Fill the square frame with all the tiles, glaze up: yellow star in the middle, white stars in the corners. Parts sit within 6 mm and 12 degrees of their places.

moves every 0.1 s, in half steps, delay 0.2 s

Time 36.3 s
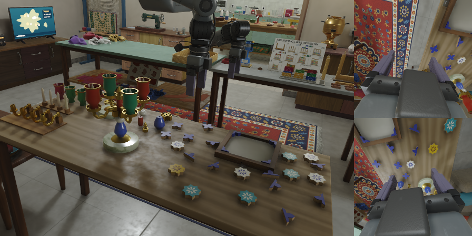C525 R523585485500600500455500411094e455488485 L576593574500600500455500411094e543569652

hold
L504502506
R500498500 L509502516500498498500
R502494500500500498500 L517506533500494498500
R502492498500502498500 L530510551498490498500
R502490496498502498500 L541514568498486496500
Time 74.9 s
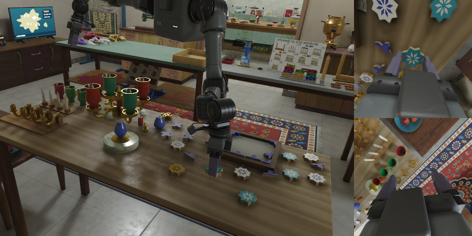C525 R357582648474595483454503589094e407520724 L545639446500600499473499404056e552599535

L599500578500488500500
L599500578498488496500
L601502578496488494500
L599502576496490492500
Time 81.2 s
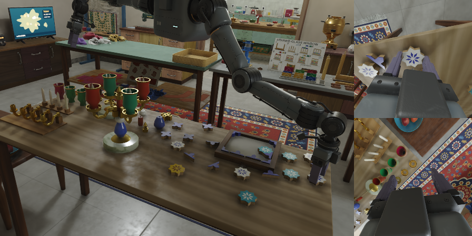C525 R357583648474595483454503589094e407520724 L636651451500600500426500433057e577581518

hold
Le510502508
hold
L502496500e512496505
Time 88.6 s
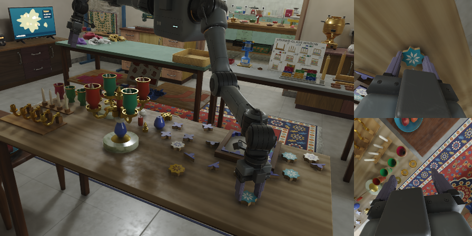C525 R357583648474595483454503589094e407520724 L565650422500600500403500476057e552585511

Le492504502
hold
Le488502501
hold
Le486498497
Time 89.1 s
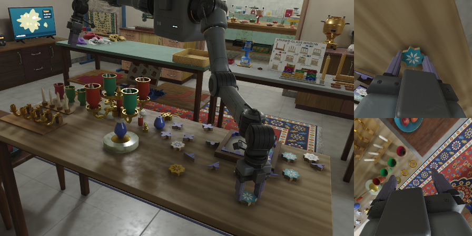C525 R357582648474595483454503589094e407520724 L566650422500600500403500476057e550586511

hold
Le488496493
L500492500
L498480500
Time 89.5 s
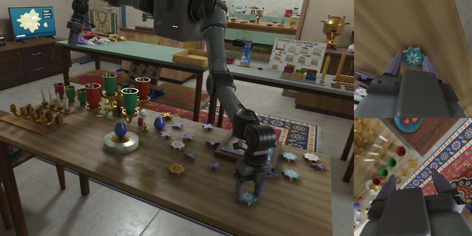C525 R357583648474595483454503589094e407520724 L566650422500600500403500476057e548585510

L502462506496502498500
L505448516492506500500
L510458548492524500500
L517474577490544498500
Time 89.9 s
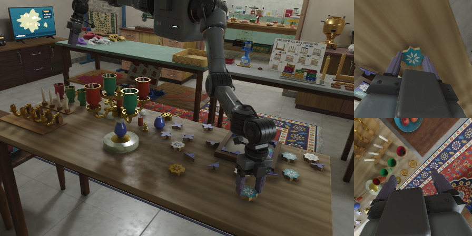C525 R357583648474595483454503589094e407520724 L566643424500600497402499478057e548588514

L522490599490556498500
L525498605492560496500
L525500605494560494500
L525500605498560494500
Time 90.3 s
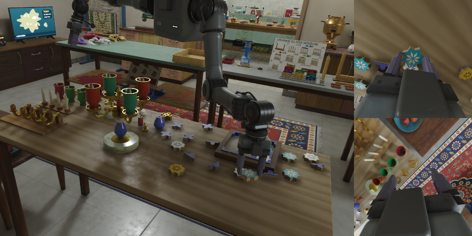C525 R357583648474595483454503589094e407520724 L570639444499599489402501518057e546600535

L525502603500560492500
L522502597502556492500e473512571
L520502587506550494500
L517504575508542496500
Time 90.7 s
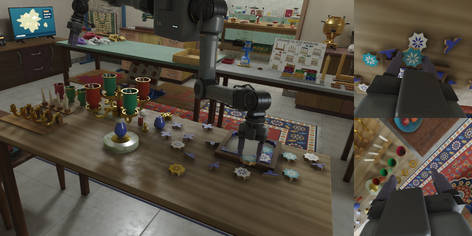C525 R357582648474595483454503589094e407520724 L575639467499599488419506558057e539604554

L515506561510526496500
L510508550512514497500
L508508536510506500500
L505508520510502500500
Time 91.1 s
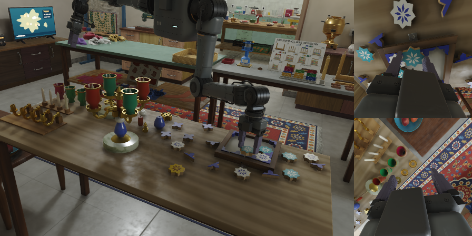C525 R357583648474595483454503589094e407520724 L579640481500600495434503575057e537605562

L500504508
hold
L500500500
hold
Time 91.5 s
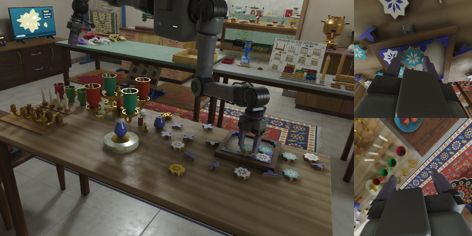C525 R357583648474595483454503589094e407520724 L579641484500600500435500576057e538605563

hold
L500504502
L500508502
L500512502
L502514500
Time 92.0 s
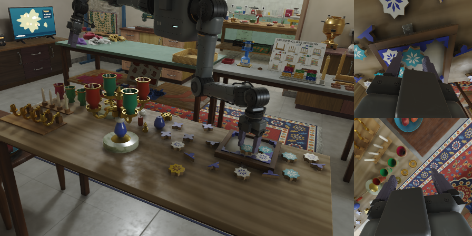C525 R357583648474595483454503589094e407520724 L579643484500600500435500576057e538605563

L500514500
L500512500
L500508498
L500504498500500500510
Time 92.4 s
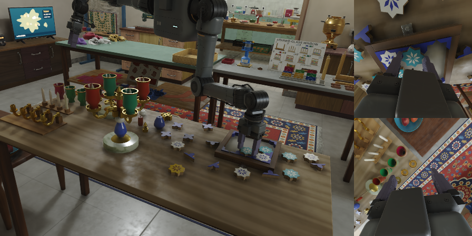C525 R357583648474595483454503589094e407520724 L579646484500600500435500576057e538605564

L500502500500500500505
L500500500
hold
hold
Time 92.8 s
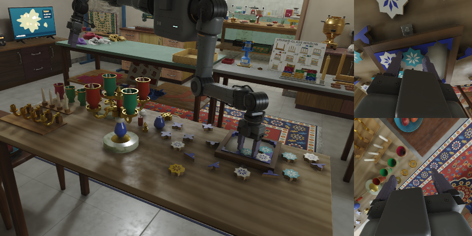C525 R357583648474595483454503589094e407520724 L579646484500600500435500576057e538605564

hold
hold
hold
hold
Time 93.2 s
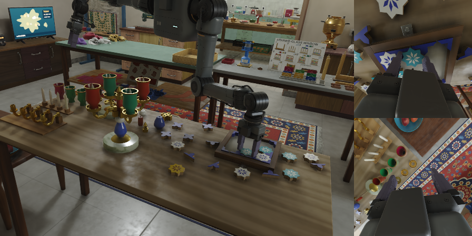C525 R357583648474595483454503589094e407520724 L579646484500600500435500576057e538605564

hold
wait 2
R500496500 L500496500
R500484500e500484500 L500484500e502484500
R500468500e500466500 L500468500e502466500
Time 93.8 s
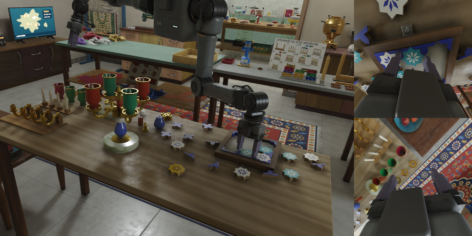C525 R357582648474595483454503589094e407520724 L579646484500600500435500576062e538605564

R500454500e500456500 L500456500e500458500
R500450500e500458500 L500452500e500460498
R500454500e498460498 L500454500e500460498
R500462498e500460500 L502460500e500460500
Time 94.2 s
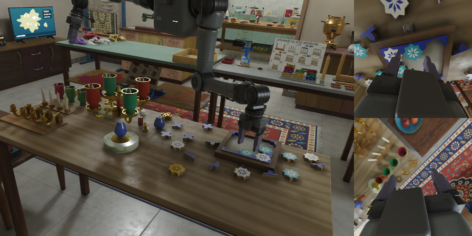C525 R357573648474595483454503589094e407511724 L579637484500600500435500576062e538597564

R500474500e502462502 L500474500e500460502
L500490500
hold
hold
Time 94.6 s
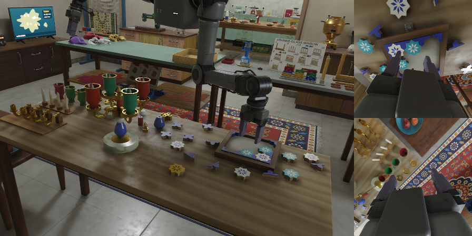C525 R357567648474595483454503589094e407504724 L579631484500600500435500576062e538589564

hold
hold
B500500502
B500500509
B500500522
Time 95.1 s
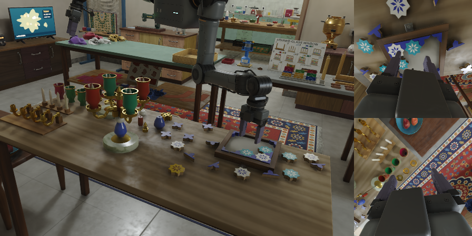C525 R357567648474595483454503589094e407505724 L579631484500600500435500576062e538590564

B500500537
B500500549
B500500559
B500500566
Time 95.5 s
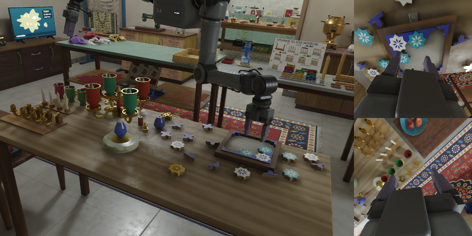C525 R355567635475595481447503585094e397504712 L590631490500600500429500570062e544590567

B500501570
R500500500 B500501572
B500500571
B500500566
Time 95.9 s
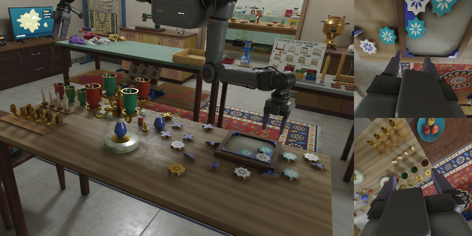C525 R355567603480595477430503572094e379504686 L615631509500600500416500554062e554590575

B500500559
B500500550
B500500539
B500500525
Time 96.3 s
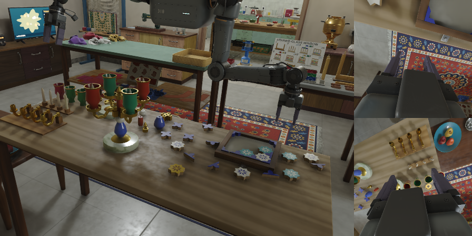C525 R361567572485595473418503557094e369504660 L635631532500600500407500536062e561590584

B500500511
hold
hold
L502502490500498500480 B500500500
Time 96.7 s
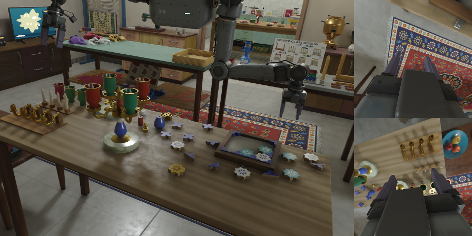C525 R364567563487595472414503551094e367504654 L640631541500600500405500530062e563590587

L503506478500494500500
L504508460500482500500
L506512448500470500500
L509514438500454500500
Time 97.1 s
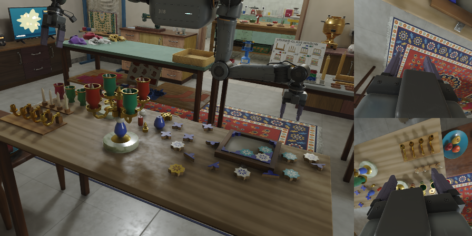C525 R364567563487595472414503551094e367504654 L640632537500600500404500527053e566590586

L509516432500442500500
L507516430500438500500
L507516428498436500500
L509516428498436500500
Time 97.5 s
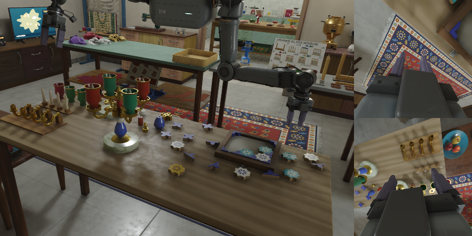C525 R364567563487595472414503551094e367504654 L642635523500600501401500489042e575589581

L509516428500436500500
L509516428500436498500
L509516428500434498500
L507516428500434500500
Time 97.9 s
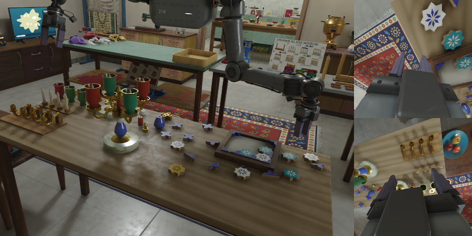C525 R364567563487595472414503551094e367504654 L644639507500600500418500443042e583586570

L507516428498436500500
L509514428498438500500
L507514432500440500500
L507510438500446500500
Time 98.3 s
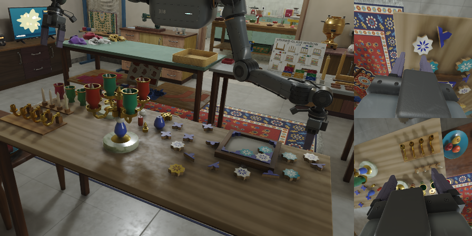C525 R364567563487595472414503551094e367504654 L646643491500600500456500410042e588579555

L506508444500454498500
L506508446500468498500
L506508450498482500500
L504504464498492500500
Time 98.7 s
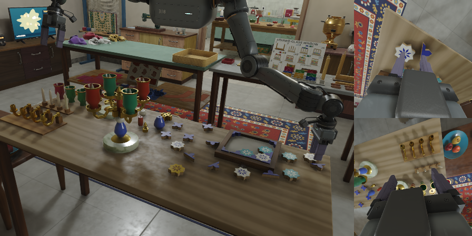C525 R364567563487595472414503551094e367504654 L647646477500600501493501400042e591569539

L503502480
L500502492
hold
hold
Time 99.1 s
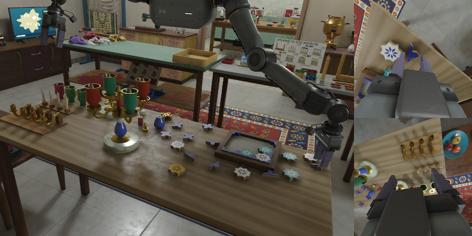C525 R364567563487595472414503551094e367504654 L648646470500600500499500400042e594563534

hold
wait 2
L502500500
hold
hold
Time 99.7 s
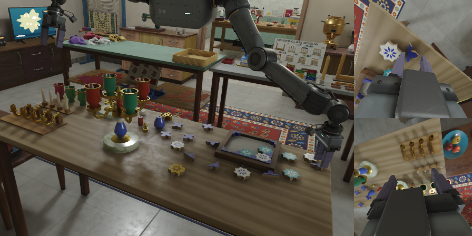C525 R364567563487595472414503551094e367504654 L648646470500600500499500400042e594563534

hold
L500500500500500500497
L500502500
L502510500
L502518502
L500518502
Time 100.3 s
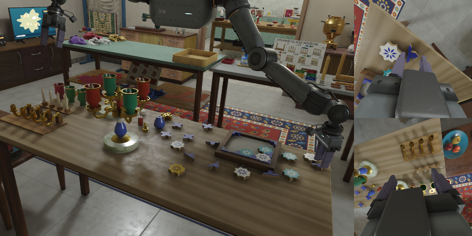C525 R364567563487595472414503551094e367504654 L648647470500600500499500400039e594562533

L500514500500500500487
hold
L500502500
hold
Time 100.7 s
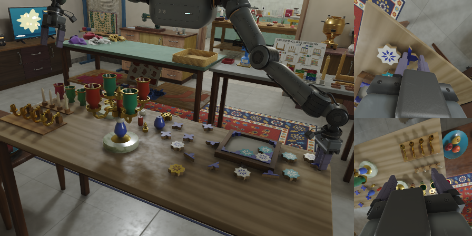C525 R364567563487595472414503551094e367504654 L649650470500600500499500400030e596561533

L498500500500500500496
L500492500
L500478502
L492458510500502500500
L477446523500506500500
